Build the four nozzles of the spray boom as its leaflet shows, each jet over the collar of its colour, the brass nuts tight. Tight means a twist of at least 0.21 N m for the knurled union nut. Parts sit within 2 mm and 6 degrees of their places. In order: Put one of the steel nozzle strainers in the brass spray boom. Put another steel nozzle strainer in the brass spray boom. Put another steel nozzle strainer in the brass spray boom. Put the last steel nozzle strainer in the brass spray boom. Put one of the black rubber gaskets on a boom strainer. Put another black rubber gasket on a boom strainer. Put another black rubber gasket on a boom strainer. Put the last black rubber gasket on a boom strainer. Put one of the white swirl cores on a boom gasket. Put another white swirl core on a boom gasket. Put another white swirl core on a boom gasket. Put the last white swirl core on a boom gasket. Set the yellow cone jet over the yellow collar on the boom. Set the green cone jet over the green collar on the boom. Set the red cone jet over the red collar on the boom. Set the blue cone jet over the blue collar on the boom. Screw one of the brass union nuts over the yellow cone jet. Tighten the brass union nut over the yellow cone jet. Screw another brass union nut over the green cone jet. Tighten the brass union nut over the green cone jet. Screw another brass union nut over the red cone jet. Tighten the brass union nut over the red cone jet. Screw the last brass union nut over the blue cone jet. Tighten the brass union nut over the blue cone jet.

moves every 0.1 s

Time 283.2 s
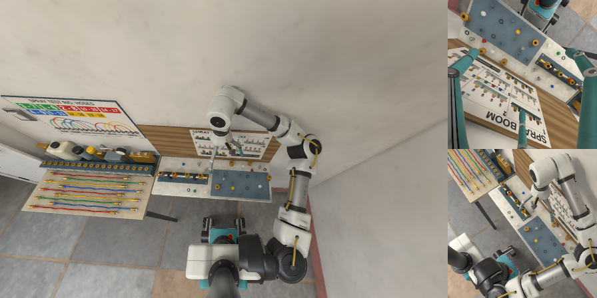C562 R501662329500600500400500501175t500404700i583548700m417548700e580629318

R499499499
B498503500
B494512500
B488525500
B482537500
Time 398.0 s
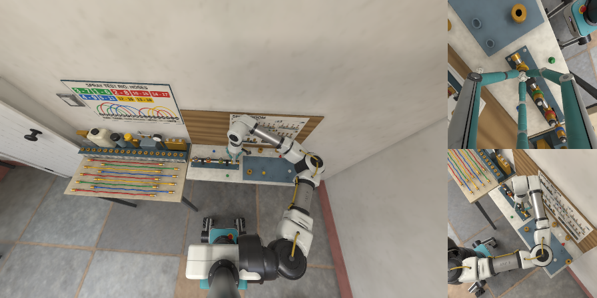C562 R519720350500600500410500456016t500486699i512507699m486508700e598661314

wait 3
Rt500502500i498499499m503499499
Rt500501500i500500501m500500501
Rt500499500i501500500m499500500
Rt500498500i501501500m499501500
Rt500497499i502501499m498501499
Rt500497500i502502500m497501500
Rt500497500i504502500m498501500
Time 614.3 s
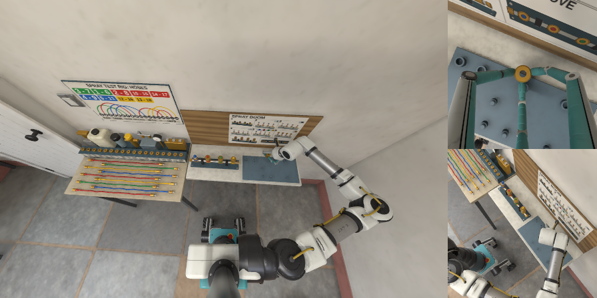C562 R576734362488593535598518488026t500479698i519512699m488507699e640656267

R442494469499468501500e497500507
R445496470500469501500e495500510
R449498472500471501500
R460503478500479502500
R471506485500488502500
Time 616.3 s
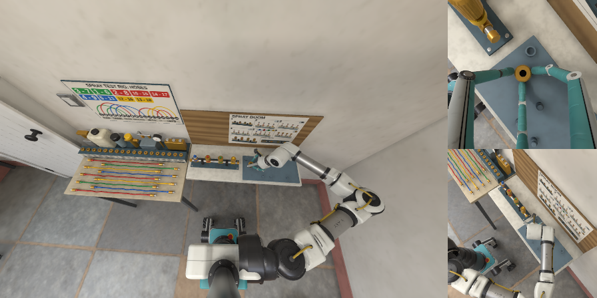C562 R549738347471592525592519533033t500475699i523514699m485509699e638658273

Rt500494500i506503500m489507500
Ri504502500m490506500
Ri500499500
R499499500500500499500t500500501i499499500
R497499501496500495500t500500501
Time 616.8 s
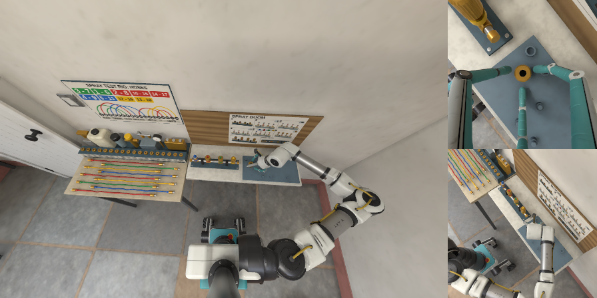C562 R549738347471592525592519533048t500470699i527515699m474515699e638658273

R495498503491500489500
R493498505487500485500
R492498505485500483500m499500501
R492498505485500483500
R492497504486500484500
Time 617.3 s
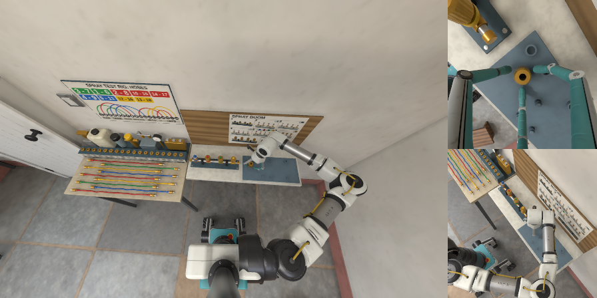C562 R548738348492599507595506531048t500470700i527515699m473516700e627655290

R494497503490500488500
hold
hold
hold
hold
hold
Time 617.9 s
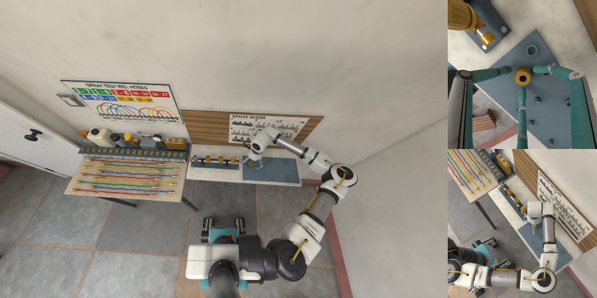C562 R548738348500600500595500531048t500470700i527515699m473516700e620653297

R499499500
R499498501t500503500i498499500m503498500
Rt500505500i496498500m505497500
Rt500505500i496498500m505497500
Rt500505500i496498500m505497500
R499499499t500505500i496498500m505497500
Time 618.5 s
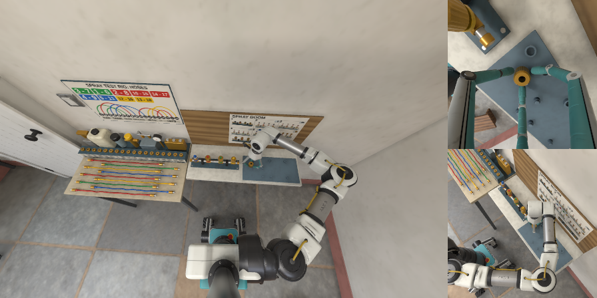C562 R548738349500600500595500531036t500476700i522513699m479512700e620653297

Rt500505500i496498500m505497500
Rt500501500i496498501m505497500
Ri496498500m501499499
Rt500502500i499499500m502499499
Rt500507498i495497498m507496497
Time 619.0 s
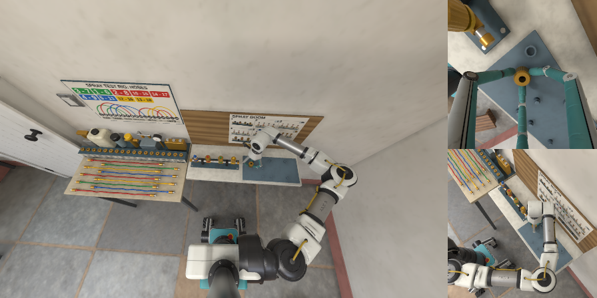C562 R548738349500600500595500531029t500479700i518511700m482511700e620653297

Rt500510497i490494496m512493496
hold
R499497499m511492497
R498490499
R495481500500499500500e497490502
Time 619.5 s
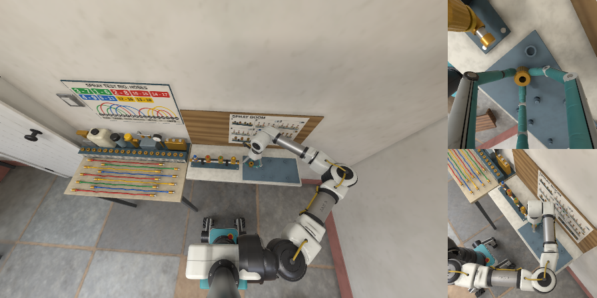C562 R548737349500600500595500531027t500480699i518510699m483510700e620653297

R487468500500496500500
R477457500500491500500
R467448501500486500500t500509497i489494496m512492495
R461443502500483500500t500510497i488493496m514491495
R456442502500482500500t500511496i486492495m515490494
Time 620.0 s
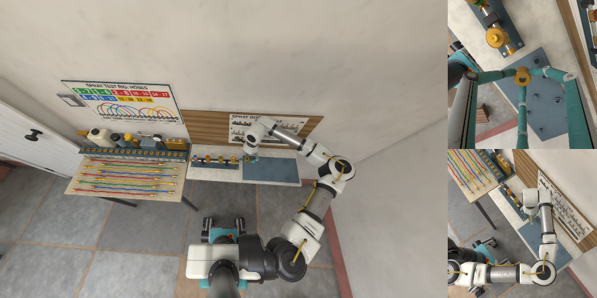C562 R539721350499600500590501544027t500480699i518510699m483510700e614646302

R452444502500482499500t500511497
R445453502500482499500
R438464503500482500500e452481527
R432478503500482500500e447485527
R428488504500482500500
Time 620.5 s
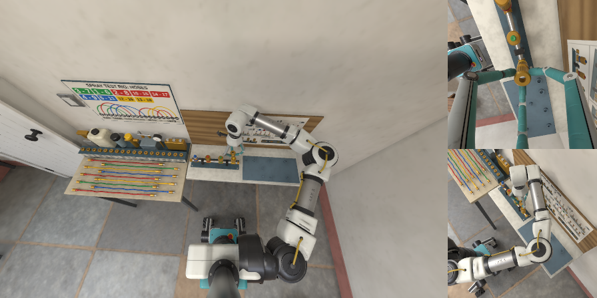C562 R513702351500600500574500567027t500480699i517510699m483510700e596637313

R427495504500482500500
R426498504500482500500
R426499503500482501500
R426499503501481501500
R426499503501481501500
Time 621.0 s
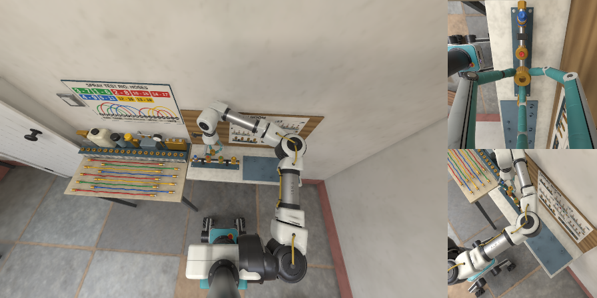C562 R483702353500600499553501585027t500480699i517510699m483510700e569636322

R427500503501482500500
R431506503501484500500
R439513503501486501500
R458521502501490501500
R476524501
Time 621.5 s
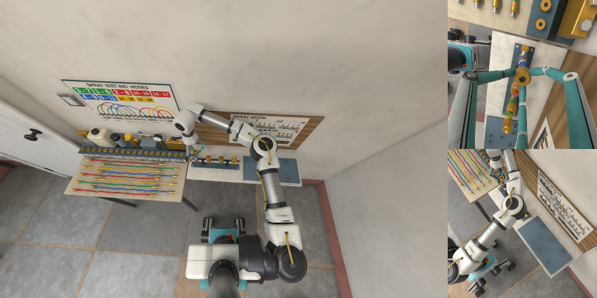C562 R460706355500600499536501593027t500480699i518510699m483510700e544638324

R491518499
R497509499
hold
hold
hold
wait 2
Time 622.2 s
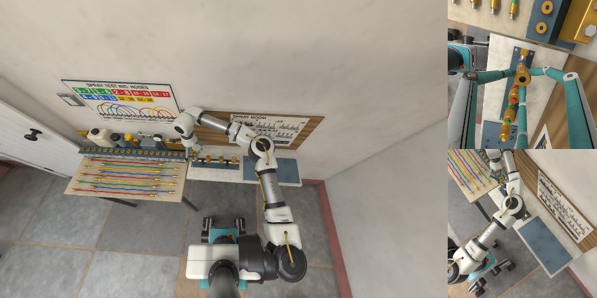C562 R458711355500600500534500594027t500480699i517510699m483510700e542641324

R500499499i485493495m514489495
hold
hold
R500501498
R499504498
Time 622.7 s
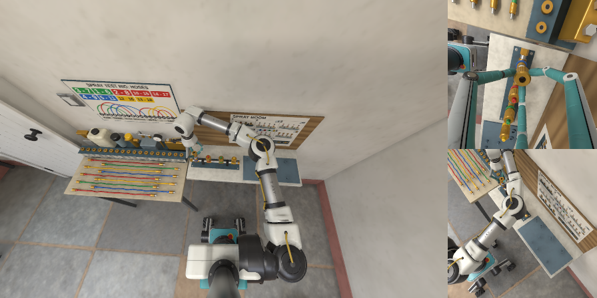C562 R458711355500600500534500594027t500480699i517511699m483509700e542641324

R499508498
R499511498i487492495m515491494
R499511498
R499510499
R499509499
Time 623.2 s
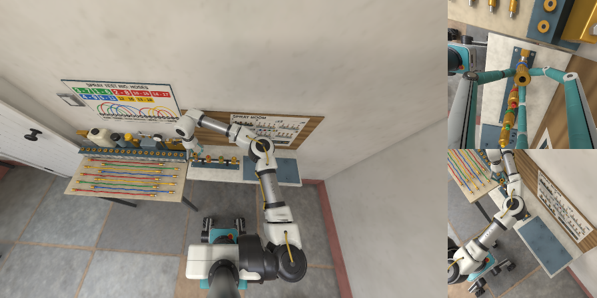C562 R458716355500600500534500594027t500480699i517510699m483510700e542643324

R499508499
R499508498
R499508498
R500508499
R499507499
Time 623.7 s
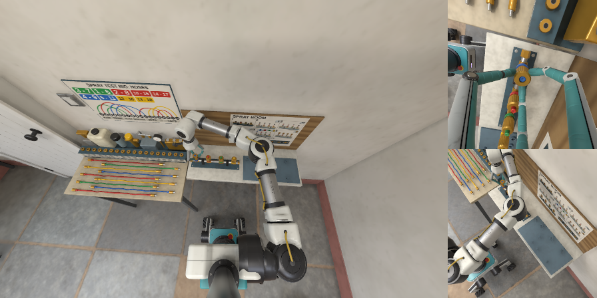C562 R458719355500600500534500594027t500480699i517510699m483510700e542645325

R499505499
R499504499
hold
hold
R499500499500523500500t500513496i484491494m518490494
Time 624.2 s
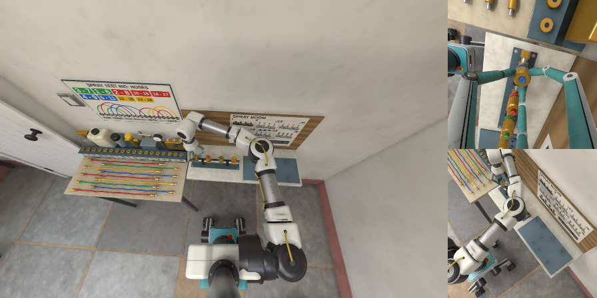C562 R458721355500600500535500594027t500480699i517510699m483509699e542646325

R499500499500546500500t500516495i480489492m521488492
R499500499500564500500t500517495m521487492
R499500499500570500500i479489492m521486492e498495500
R499500500500571500500
R499500500500571500500
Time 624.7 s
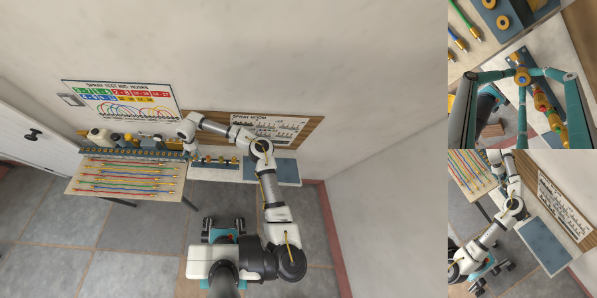C562 R458721355500600500595500531026t500481699i517510699m483510699e542645325

R499500500500572500500
R499499499500572500500
R499499499500572500500
R499499499500572500500
R499499499500572500500
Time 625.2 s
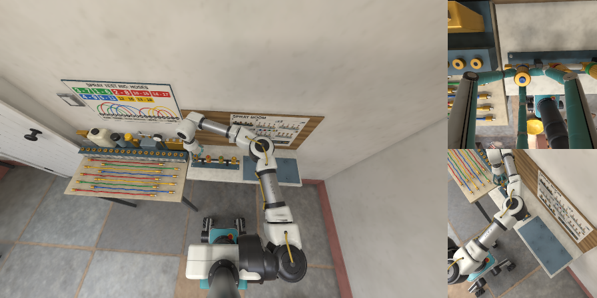C562 R458721355499600500575501434026t500481699i517510699m483510699e542643324

R499500499500572499500
R499500499500571499500
R499499499500571500500
R500499499500572500500
R500499500500572500500
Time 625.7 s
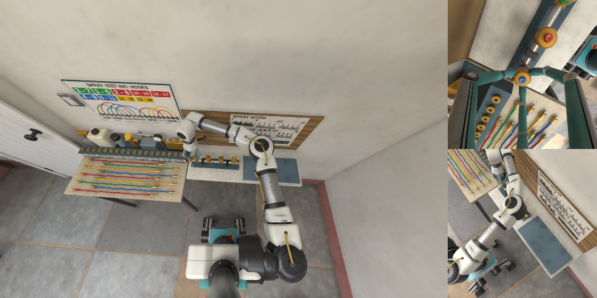C562 R458721355500600500482500402026t500481699i517510699m483510699e542641324

R500499500500572500500
R499499499500572500500e497493499
R499499499500572500500
R499499499500572500500i478489491m521484491
R499499499500571500500
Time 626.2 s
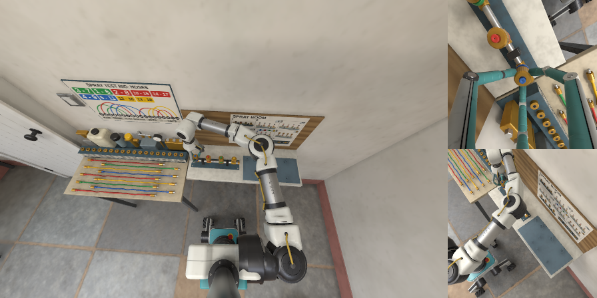C562 R458721355500600500406500466026t500481699i517510699m484510699e542638324

R499499499500568500500
R499499499500549500500
hold
hold
hold
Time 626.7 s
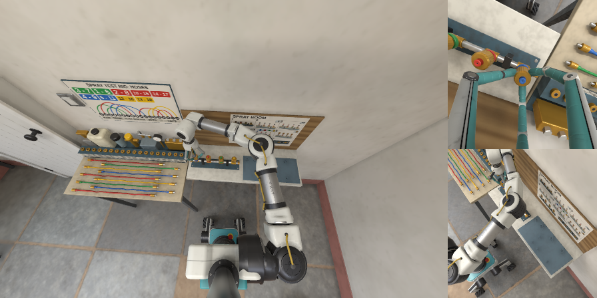C562 R458721354500600500402500518026t500481699i517510699m483510699e541637323

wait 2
Rt500508498i489495497m511493497
Rt500501500i500500501m500500501
Rt500499500i501500500m499500500
Rt500499499i501501499m499500499
Rt500498499i501501499m499501499
Rt500498500i502501500m498501500
Rt500497500i502501500m497501500
Rm497502500
R499500499500497500500t500498500i501501500
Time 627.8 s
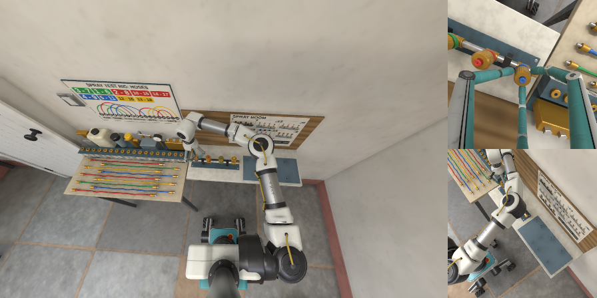C562 R458721354500600500402500518037t500475699i521512699m478513699e541637323

R499500499500490500500t500499501i501501501
R500500499500476500500
R500500499500457500500i501500500
R499500498500442500500
R499500498500434500500
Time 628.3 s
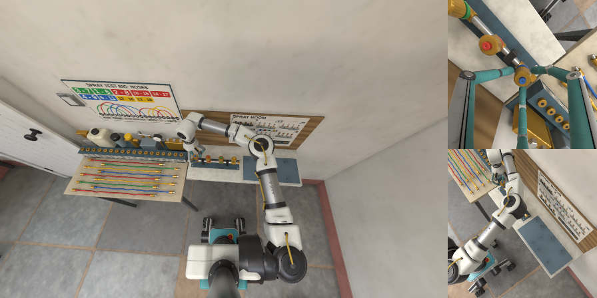C562 R458721354500600500405500468039t500474700i522513699m478513700e542638323

R499499499500431499500
R500499499500430499500
R499499499500430500500
R499499499500430500500
R499499499500430500500
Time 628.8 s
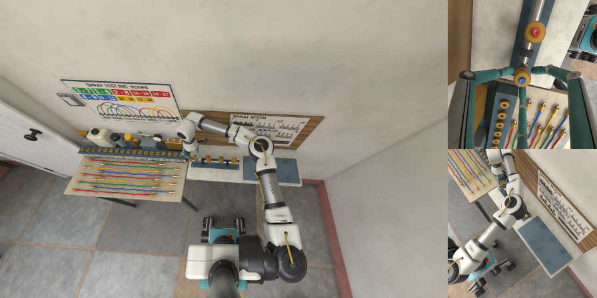C562 R458721354500600499477499403039t500474700i522513699m478513699e542641324

R499499499501430500500
R499499499501430500500
R499499499500430500500
R499499499500430500500
R499500499500430500500
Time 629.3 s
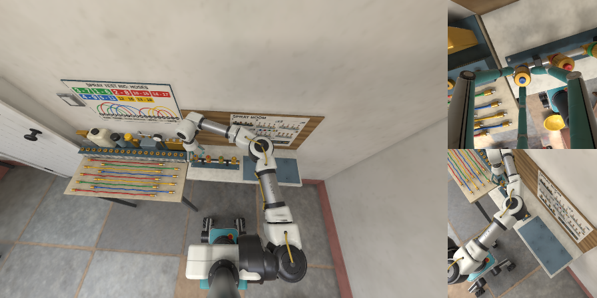C562 R458721354500600500562500422039t500474700i522513699m478513699e542643324

R500499499500431500500
R500499499500431500500
R499499499500430500500
R499499499500430500500
R499499499500430500500
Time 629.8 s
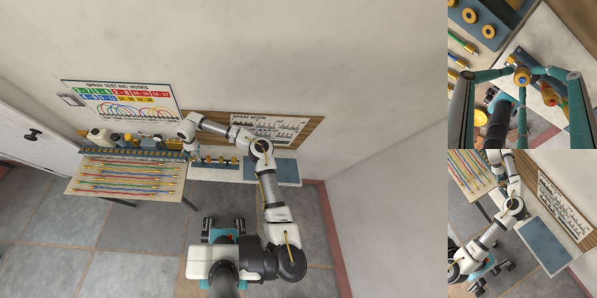C562 R458721354500600500598500521039t500474700i522513699m478513700e542645324

R499499499500430500500
R499499499500430500500
R499499499500430500500e499502500
R499499499500430500500
R499499499500430500500
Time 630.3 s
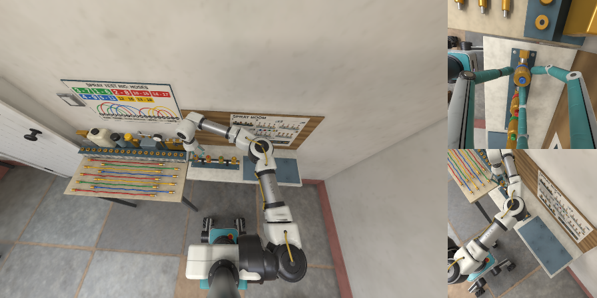C562 R458721354500600500534500594039t500474700i522513699m478513699e542646324

R499499499500430500500
R499499499500430500500
R499499499500430500500
R499499499500430500500
R499499499500442500500
